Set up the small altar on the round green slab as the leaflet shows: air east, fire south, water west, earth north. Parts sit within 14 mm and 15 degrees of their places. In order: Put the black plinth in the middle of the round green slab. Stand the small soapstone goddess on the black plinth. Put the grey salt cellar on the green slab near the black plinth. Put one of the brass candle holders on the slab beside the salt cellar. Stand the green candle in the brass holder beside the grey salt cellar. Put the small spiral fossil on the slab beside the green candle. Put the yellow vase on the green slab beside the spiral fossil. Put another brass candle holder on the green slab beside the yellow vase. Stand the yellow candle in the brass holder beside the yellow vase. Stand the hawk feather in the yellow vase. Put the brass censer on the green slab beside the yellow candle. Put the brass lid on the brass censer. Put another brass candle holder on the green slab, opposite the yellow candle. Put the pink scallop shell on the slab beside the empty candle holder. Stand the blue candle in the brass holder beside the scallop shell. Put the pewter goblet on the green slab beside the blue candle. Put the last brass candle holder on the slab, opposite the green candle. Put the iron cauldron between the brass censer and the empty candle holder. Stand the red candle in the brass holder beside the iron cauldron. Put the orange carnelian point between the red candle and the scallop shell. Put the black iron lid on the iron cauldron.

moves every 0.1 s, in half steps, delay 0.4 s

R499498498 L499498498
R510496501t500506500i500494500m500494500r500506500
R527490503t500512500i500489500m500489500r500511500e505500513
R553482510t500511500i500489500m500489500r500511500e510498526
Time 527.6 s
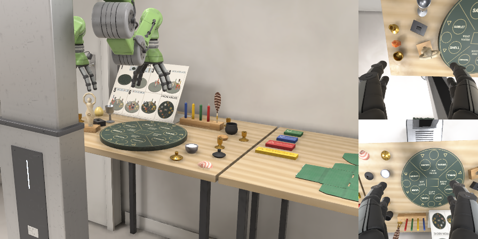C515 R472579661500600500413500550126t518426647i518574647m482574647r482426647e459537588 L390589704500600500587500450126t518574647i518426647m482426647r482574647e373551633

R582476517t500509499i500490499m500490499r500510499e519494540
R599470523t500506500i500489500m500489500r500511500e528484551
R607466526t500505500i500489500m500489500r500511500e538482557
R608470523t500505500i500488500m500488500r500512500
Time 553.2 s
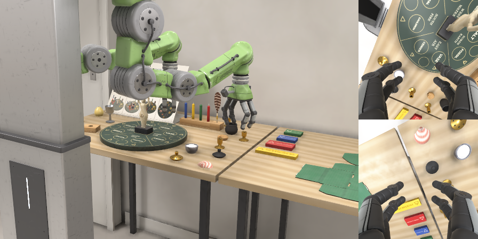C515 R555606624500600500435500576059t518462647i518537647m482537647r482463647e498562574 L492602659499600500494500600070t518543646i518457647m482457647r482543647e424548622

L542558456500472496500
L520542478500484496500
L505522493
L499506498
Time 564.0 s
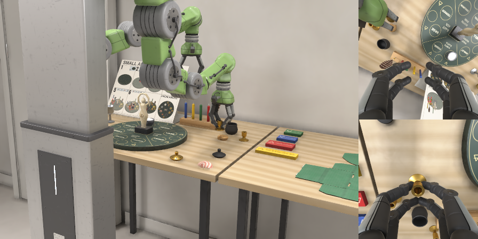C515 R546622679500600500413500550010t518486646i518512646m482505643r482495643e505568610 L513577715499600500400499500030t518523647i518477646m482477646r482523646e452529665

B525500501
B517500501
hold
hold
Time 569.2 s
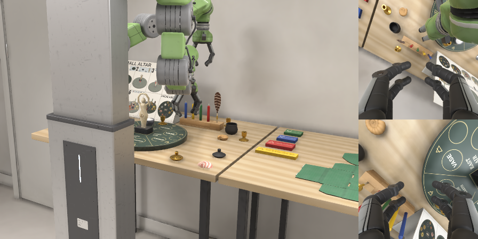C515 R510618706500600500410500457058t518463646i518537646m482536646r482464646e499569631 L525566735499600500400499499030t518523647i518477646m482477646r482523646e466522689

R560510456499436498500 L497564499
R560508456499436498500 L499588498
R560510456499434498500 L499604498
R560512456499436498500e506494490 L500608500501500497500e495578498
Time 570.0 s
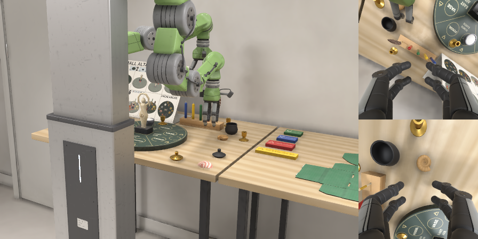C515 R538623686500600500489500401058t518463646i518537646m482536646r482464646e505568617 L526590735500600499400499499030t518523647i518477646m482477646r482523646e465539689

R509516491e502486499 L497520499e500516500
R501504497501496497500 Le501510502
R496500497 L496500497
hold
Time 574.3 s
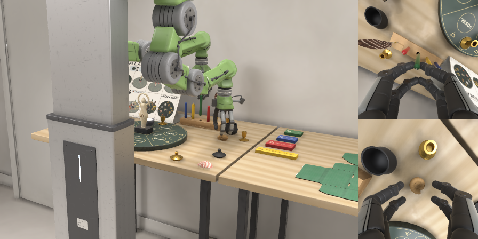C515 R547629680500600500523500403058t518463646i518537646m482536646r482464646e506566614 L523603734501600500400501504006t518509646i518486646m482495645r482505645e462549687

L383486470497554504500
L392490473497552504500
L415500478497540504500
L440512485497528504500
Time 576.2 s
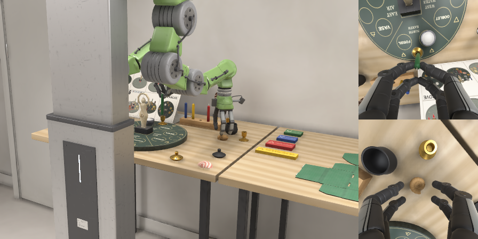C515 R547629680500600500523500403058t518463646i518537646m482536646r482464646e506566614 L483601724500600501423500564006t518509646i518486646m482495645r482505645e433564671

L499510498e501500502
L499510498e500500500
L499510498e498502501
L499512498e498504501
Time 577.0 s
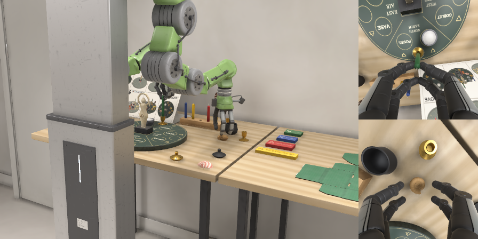C515 R547629680500600500523500403058t518463646i518537646m482536646r482464646e506566614 L484604724500600500423500564006t518509646i518486646m482495645r482505645e433565671

L498510496e500504500
L499506498
hold
hold
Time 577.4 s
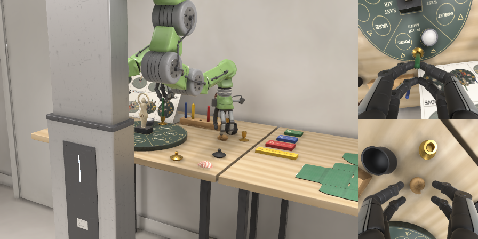C515 R547629680500600500523500403058t518463646i518537646m482536646r482464646e506566614 L484607724500600500423500564006t518509646i518486646m482495645r482505645e433566670

R500512500500492500500t500505500i500495500m500495500r500505500 Lt500490496i500514495m500513494r500487494
R501526502500484500500t500510500i500489500m500490500r500510500 L499504498t500499500i500502500m500501500r500499500
R500534500500486500500t500512500i500488500m500488500r500512500 Lt500501500i500499500m500499500r500501500
R500534500t500512500i500488500m500488500r500512500 Lt500501500i500499500m500499500r500501500
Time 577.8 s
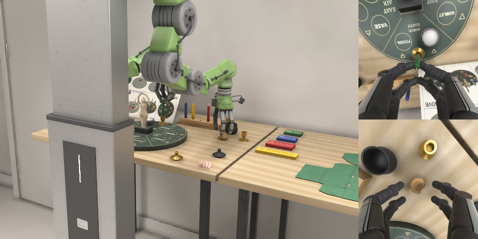C515 R547629680500600500523500403058t518463646i518537646m482536646r482464646e506566614 L484608724500600501423500564006t518508646i518486646m482495645r482505645e433566670

R499522498500498500500t500512500i500488500m500489500r500511500 L497498499t500502499i500499499m500499499r500501499
Ri500488500m500489500r500511500 L497490499t500502499i500498499m500498499r500502499
Rt500502499i500495498m500497499r500504499 L498478496t500509500i500492500m500489500r500510500
Rt500507496i500486494m500490495r500512495 L498466496t500511501i500489501m500486501r500514501
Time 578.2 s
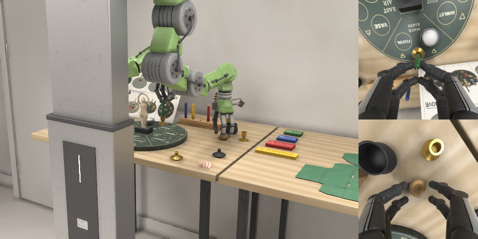C515 R547634680500600500530500405040t518472646i518528647m482528646r482472646e506568615 L484608724500600501423500564009t518510646i518485647m482494646r482507646e433566670

Rt500514493i500477489m500481491r500522490 L499462498i500493501m500488501r500512501
Rt500510496i500483493m500487495r500517493 L500466500i500498500
L500478500i500502500m500497500
Lm500498500
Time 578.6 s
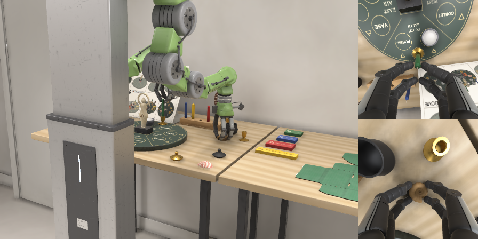C515 R547636680500600500531500405025t519480647i518521648m482519647r482479647e506568615 L484606724500600501423500564017t518514646i518481646m482490645r482510645e433565670

L497498499r500501500
hold
R499496498 L496498500t500503500i500498500m500497500r500503500
R499480498 L485488506t500509500i500492500m500492500r500509500
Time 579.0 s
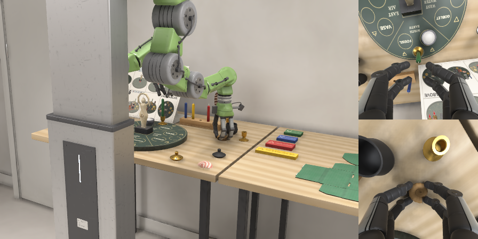C515 R547637680500600500531500405022t519482645i518520646m482518645r482480646e506569615 L484600724500600501423500564031t518523647i518476647m482478646r482522646e433561671

R496462500500498500500 L466480516t500513500i500487500m500487500r500514500
R477456499500494500500 L434490534t500515500i500485500m500485500r500515500
R451458497500488500500t499509497i500482493m500486495r500517493e493494495 L404508550t500510500e463494507
R415470494500478500500t499511496i500480492m500484494r500520492e489502492 L390520558r500506500e459496509
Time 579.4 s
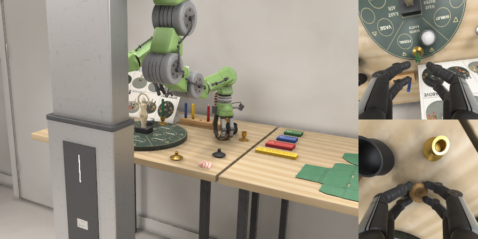C515 R547636680500600500531500405022t519482645i518520646m482518645r482480646e506569615 L484599725500600501423500564033t518525647i518476647m482476646r482524646e433561671

R388478495500470500500t500513495i500477490m500481492r500522490 L387526560
R375486500500466500500t500514494i500476489m500480491r500523489 L385528560
R372488513500466500500r500523490 L386526562
R379488532501466502500 L390528562
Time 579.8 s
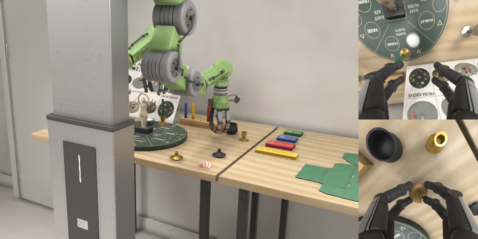C515 R540627680500600500537500407022t519482645i518520646m482518645r482480646e504567613 L469599733500600500423500564064t518540647i518461647m482461647r482539647e428559671

R386490551499464503500t499512495 L390528562501498502500
R396490568499464503500 L389528563
R404492579501466502500 L388528561
R414496581501470502500e491494546 L388528561e467516548
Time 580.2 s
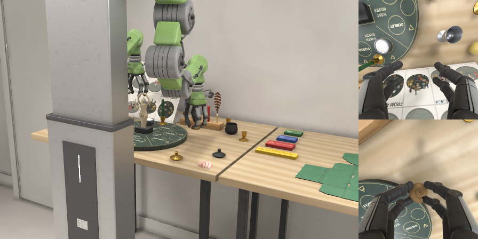C515 R514624682501600500558499419020t519483645i518519646m482518645r482481645e497567607 L444605746501600500423501564065t518541647i518460647m482460646r482541647e420562675

R426506572501474502500 L389528560
R453522548501482502500 L394530556
R478534523501490502500 L405532552
R496538505 L435536535
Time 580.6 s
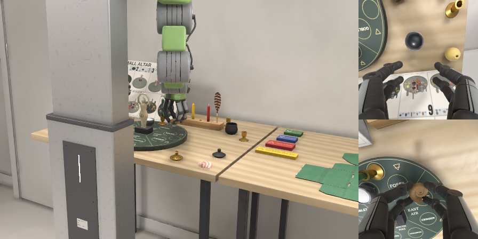C515 R493623697501600500577499436020t519483645i518519646m482518645r482481645e495566618 L421611760501600499423501564065t518541647i518460647m482460646r482541647e414564684

R502528499 L466530516
R503514496 L489518504
Rt499507497i501484494m501488495r501515494
hold
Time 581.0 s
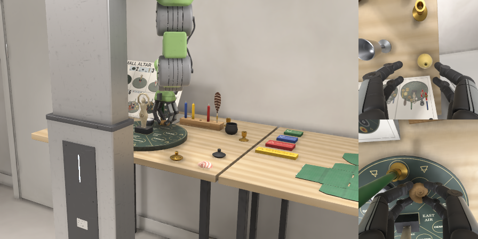C515 R484629705501600499584499445020t519483645i518519646m482518645r482481645e492566628 L399619772501600499423501564065t518541647i518460647m482460646r482541647e406566694

hold
Rm501488496r501516494 L500498500
hold
hold
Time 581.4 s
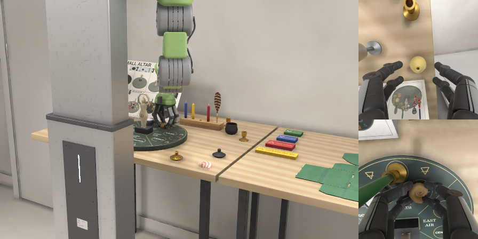C515 R484631705500600500584500445021t519482645i518519646m482518645r482480645e492567628 L397622773500600500423500564065t518541647i518460647m482460646r482541647e404567696

hold
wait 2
L504496495
hold
L504498498
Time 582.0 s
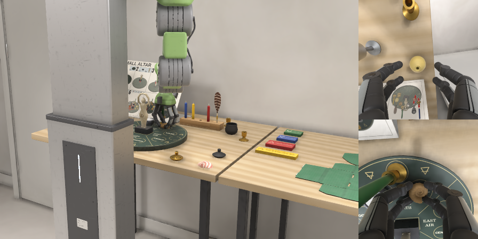C515 R484631705500600500584500445021t518482645i518519646m482518645r482480645e492567628 L397622773500600500423500564065t518541647i518460647m482460646r482541647e404567696

hold
L501498497
Rt500506498i500488496m500491497r500513496 L501502497t500497500i500503500m500503500r500497500
R501502497t500502499i500496499m500497499r500504499 L501522497t500491500i500508500m500508500r500492500
Rt500499500i500501500m500501500r500499500 L503546496t500488500i500512500m500512500r500488500
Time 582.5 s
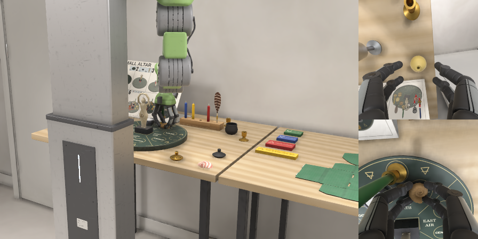C515 R484631705500600500584500445021t518482645i518519646m482518645r482480645e492567628 L397622773500600500423500564065t518541647i518460647m482460646r482541647e404567696

Rt500499500i500501500r500499500 L503558496t500488500i500512500m500512500r500488500
Rt500498500i500502500m500502500r500499500 L501552497t500488500i500512500m500512500r500488500
R501498497t500498500i500502500m500503500r500498500 L501530497t500487500i500512500m500512500r500488500
R501492497t500494500i500506500m500507500r500495499 Lt500495500i500508500m500508500
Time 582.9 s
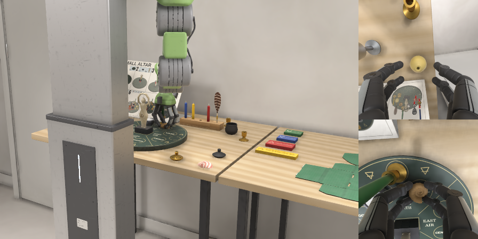C515 R484632705500600500584500445022t519482645i518520646m482518645r482480646e492567629 L397624773500600500423500564059t518537647i518462647m482462647r482538647e404567696

R501478497t500490501i500511501m500512501r500490500 Lt500497498i500507497m500505498r500495498
R501468497t500491501i500509501r500492501 Lt500490495i500518493m500515494r500485494
R502476499m500506501 Lt500485493i500522490m500520491r500479491
Lt500488496i500517494m500514495r500484494
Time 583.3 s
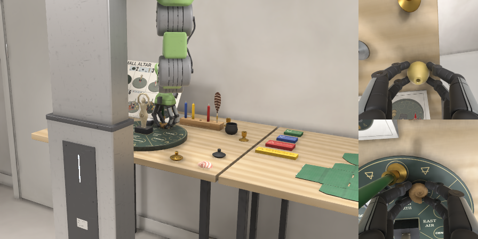C515 R484632706500600500584500445027t519479645i518522646m482520645r482477646e492567628 L397635773500600500423500564031t518522647i518475647m482477647r482524647e404570696

R501496497t500499500 Lt500489496
hold
R501494497t500502500i500497500m500498500r500503500 L501492497
R501478497t500502500m500497500 L501474497
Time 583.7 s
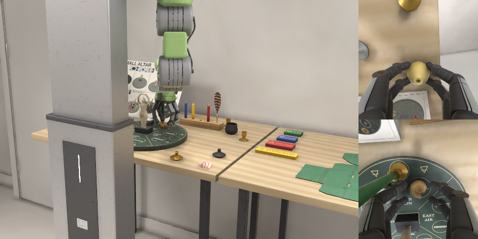C515 R484627705500600500584500445046t519469646i518532647m482531646r482469647e492566628 L397635773500600500423500564028t519522646i518477646m482479646r482523646e404570696

R501452497t500508499i500488498m500488498r500512498 L501450497
R501416497t500503500i500497500m500497500r500503500 L503418496
R504390498500496500500t500506499i500491498m500491498r500510498 L510394492500502500500t499488496i500518494m500515495r500483494
R513382507500486500500t500499501i500503501m500503501r500497501 L538398474500504500500t499487495i500521492m500517493r500480492
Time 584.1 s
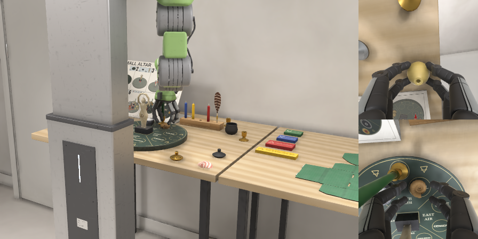C515 R485626705500600500584500445047t519469646i518532647m482531646r482469647e492565628 L397635773500600500423500564028t519522646i518477646m482479646r482523646e404570696

R526394515500478500500i500503501e507450533 L571420455497506499500t499485494i500523491m500520492r500478491e513482491
R546424530498472501500e513466545 L597450440497508499500t500484494i500524491m500521492r500477491e536496462
R566456546498470501500 L610470435498510501500
R585484563500476500500 L615488431498510501500m500520492
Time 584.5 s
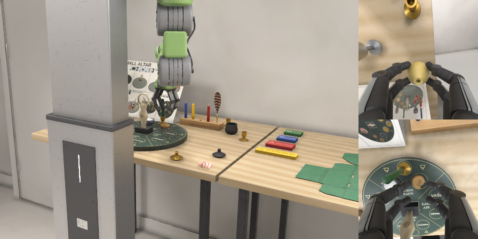C515 R485611706500600500584500446033t519475646i518524646m482524646r482476646e492559629 L398619773500600501423499564028t519522646i518477646m482479646r482523646e405566695

R598500574502484499500 L616498428497510499500
R602510579502490499500 L614500424496510497500
R604516578 L611500419497510499500
R607522571 L605500413497510499500
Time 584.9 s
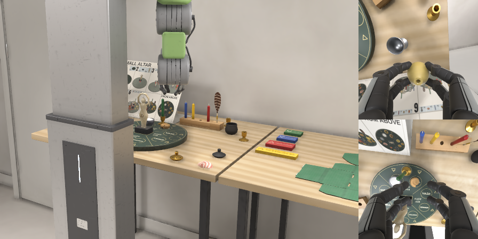C515 R494594712499600500593500463037t519474647i518527647m482527646r482473647e495550637 L416607762500600501427499568025t519520645i518479645m482480645r482521645e412565686

R610530563504504498500 L602502408497512499500
R612542542504514498500 L598500403499512498500
R613552518506524499500 L593500399499510498500
R606564485506536499500 L587502393497510499500
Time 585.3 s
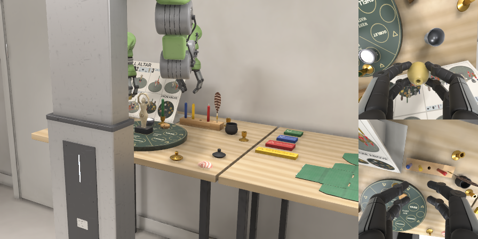C515 R517597731499600498596500471037t519474647i518527647m482527646r482473647e506543658 L443607744499600501433499574025t519520645i518479645m482480645r482521645e419565672

R594572460504544498500 L583502389497510499500e503500460
R573572451504542498500 L577502387497510499500e500502463
R554562457504532498500 L574504385496510497500e503500471
R530548475502518499500e510522485 L572510386496510497500e504502475
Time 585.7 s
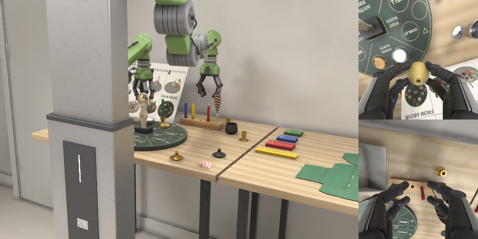C515 R541606738499600498592500460037t519474647i518527647m482527646r482473647e519541665 L463608724499600501439499579025t519520645i518479645m482480645r482521645e421565661

R510538490501508497500 L569522389497510499500
R500518500 L558540407497508499500
L545556428497506499500
L525572459499504498500
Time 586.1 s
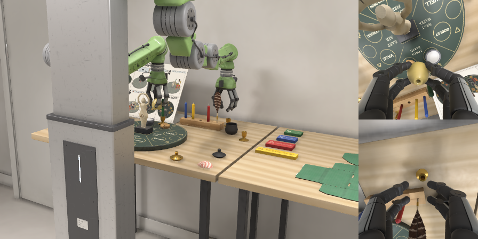C515 R555619731499600500579500439037t519474647i518527647m482527646r482473647e523549660 L477608704499600501444499583025t519520645i518479645m482480645r482521645e420565655

L509578484i501522491m501520492r501479492
L500562496i501522491m501520492r501479492
L497538499i501522491m501520492r501479492
L496518497t498486494i501522491m501520492r501479492
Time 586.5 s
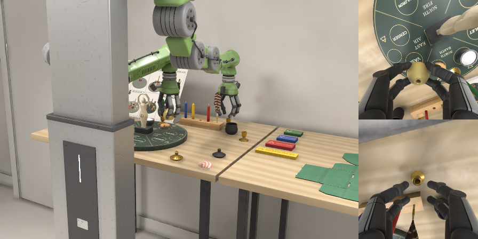C515 R556624730500600500577500436037t519474647i518527647m482527646r482473647e524551660 L491618684499600500449499586025t519520645i518479645m482480645r482521645e422570651

L497506499i501522491m501520492r501479492
L499500498i502522491m502520492r502479492
Li502522491m502520492r502479492
Li502522491m502520492r502479492
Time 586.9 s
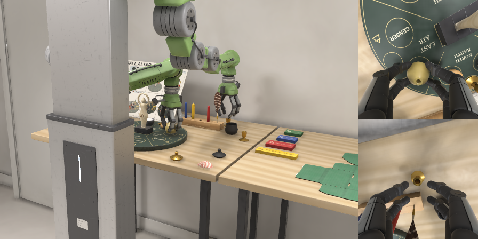C515 R556624730500600500577500436037t519474647i518527647m482527646r482473647e524551660 L491629683500600500450500586025t519520645i518479645m482480645r482521645e421574651

Li502522491m502520492r502479492
L497500499i502522491m502520492r502479492
Li502522491m502520492r502479492
Li502522491m502520492r502479492
Lt499486495i502522491m502520492r502479492
Li502522491m502520492r502479492
Li502522492m502520492r502479492
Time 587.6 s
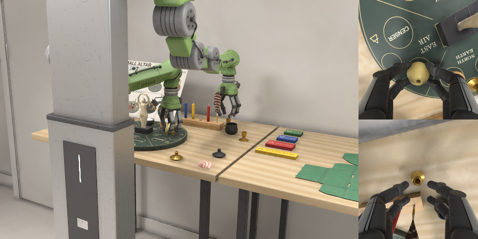C515 R556624730500600500577500436037t519474647i518527647m482527646r482473647e524551660 L491630683500600500450500586025t519520645i518479645m482480645r482521645e421574651

R498510496t500505500i500495500m500495500r500505500 L496500497t499493498i501511497m501510497r501489497
R499534494 L497502499t500500499i500501500m500501500r500499500
R499550494t500505500i500495500m500495500r500505500 L497502499t500501500i500499500m500499500r500501500
R498552496501500502500t500505500i500495500m500495500r500505500 Lt500501500i500499500m500498500r500501500
R499538498t500505500i500495500m500495500r500505500 L497500499t500502500i500498500m500498500r500501500
R499518498t500506500i500495500m500495500r500505500 L499496498t500503500i500498500m500498500r500502500
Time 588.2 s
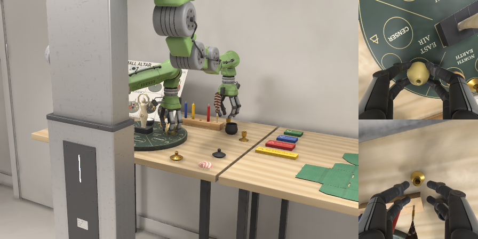C515 R556626729500600500577500436033t519476647i518525647m482525646r482475647e524551660 L491630683500600500450500586026t519521646i518479646m482480645r482521646e421574651

Rt500499500i500495500m500495500r500506500 L499484498t499510500i500491500m500490500r500510500
Ri500495500m500495500r500506500 L499466498t499510501i500487501m500488501r500514501
Ri500494500m500495500r500506500 L497456499i500491501m500491501r500509501
Ri500494500m500495500r500506500 L499456498
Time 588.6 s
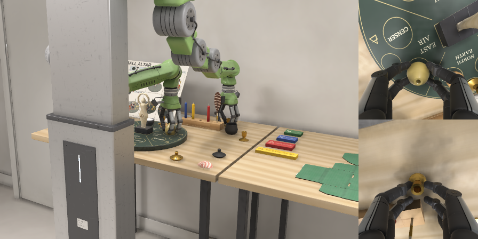C515 R556636729499600500577500436020t519482647i518519647m482519646r482481647e525553661 L491630683500600500450500586031t519523646i518476646m482477646r482523646e421574651

Ri500494500m500495500r500506500 L499468498t500502500
Ri500493499m500495500r500506499 L499484498
Ri500493499m500495500r500505500
Ri500493499m500495500
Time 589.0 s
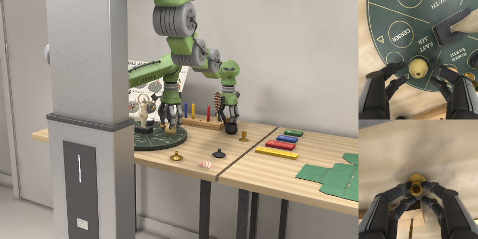C515 R556636729500600500577500436017t519480647i518513647m482512647r482489647e525553661 L491622683500600500450500586052t518533647i518465647m482466647r482535647e421571651

Rt500506498i500493497m500495498r500505498
Rt500514495i500485492m500486492r500515492
Rt500520492i500476486m500477486r500523486
Rt500520492i500475486m500476486r500524485
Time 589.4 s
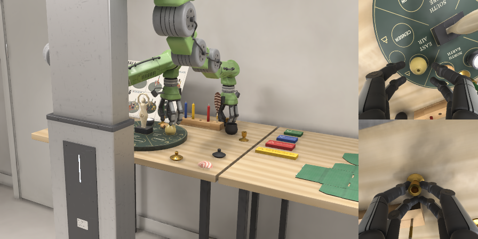C515 R556635729500600500577500436014t519479647i518509647m482508647r482494647e525553661 L491620683500600500450500586053t518535646i518465647m482466647r482535647e421570651

R498500496i500475486
hold
hold
R498496496
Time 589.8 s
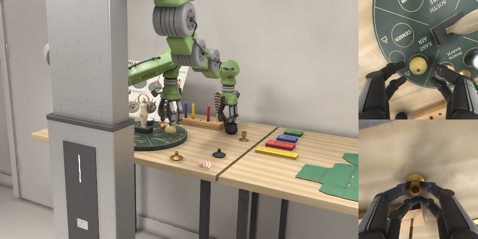C515 R556636729500600500577500436011t519481646i518508646m482506646r482496646e525553661 L491620683500600500450500586053t518535646i518465647m482466647r482535647e421570651

R498492496
R499492498
hold
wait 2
R498496496
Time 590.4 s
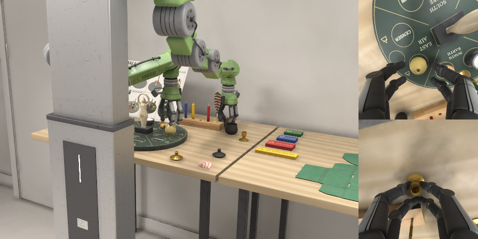C515 R556635729500600500577500436011t519482647i518508646m482506646r482496646e525553661 L491620683500600500450500586053t518535646i518465647m482466647r482535647e421570651

hold
hold
R499496498
hold
hold
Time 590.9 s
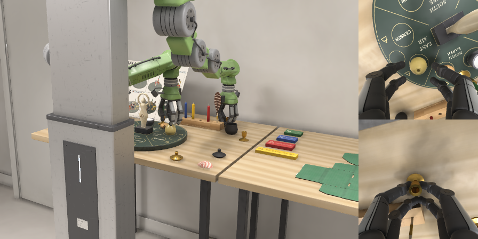C515 R556635729500600500577500436011t519482647i518508646m482506646r482496646e525553661 L491620683500600500450500586053t518535646i518465647m482466647r482535647e421570651

R498496496e502492504 L499498498e504502503
R498486496e502484504 L499488498e504492503
R498470496e501472502 L499472498e503476501
R498454496e501464502 L497458499e503462501
R498448496e501458502 L497450499e504456503
R498452496e502456504 L497454499e503456501
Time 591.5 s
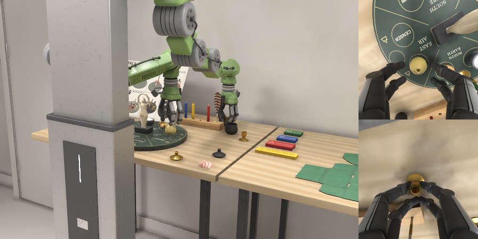C515 R556634729500600500577500436011t519482647i518508646m482506646r482496646e525553661 L491620683500600500450500586053t518535646i518465647m482466647r482535647e421570651

R498462496e501454506 L499464498e503462501
R499480498e502466508 L499482498e501476502
hold
hold
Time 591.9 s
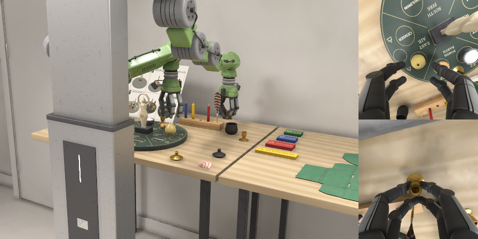C515 R556625729500600500577501436011t519482647i518508646m482506646r482496646e525546660 L491611683500600500450500586053t518535646i518465647m482466647r482535647e422563651

hold
hold
L509496516500506500500t500499500i500502500m500502500r500498500
L521494539500512500500t500495500i500505500m500505500r500495500
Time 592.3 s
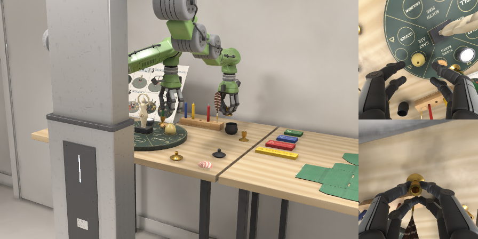C515 R557622729500600500577500436010t519482647i518508646m482506646r482496646e525540661 L491608683500600500450500586053t518535646i518465647m482466647r482535647e422558651

L537490568500520500500i500505500r500495500
R499498498 L551488593500526500500t500499500i500501500m500501500r500499500
L558486607502528499500t500495499i500509498m500509498r500491498
L560486611502530499500t500498500i500502500m500501500r500498500
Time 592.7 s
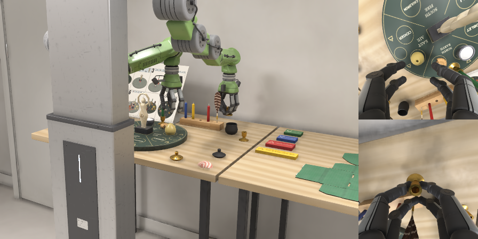C515 R556622729500600500577500436010t519482647i518508646m482506646r482496646e525540661 L493607687500600500453500588050t518533646i518467647m482468647r482533647e425557653

L559486609501532497500t500495499i500508498m500508498r500493498
L560484611503532496500t500501501i500498501m500497501r500502501
L557490605504530498500
L554498598504528498500i500496501
